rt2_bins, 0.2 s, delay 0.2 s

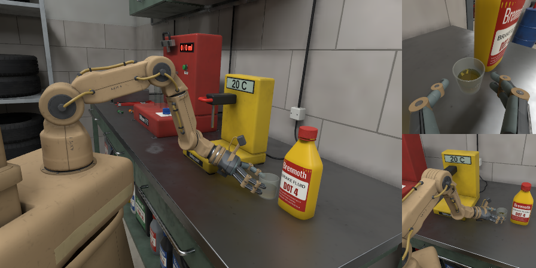R 267 -442 919, 0 -91 -41, -100 0 0, 69, tips 0 -41 122, 10 42 123, -10 42 123. Camera -411 -453 1244, 92 25 -29, 28 -96 4

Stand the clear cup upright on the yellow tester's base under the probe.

0 128 124 126 128 128 128 98 128 128 128 128 127 128 128 127 128
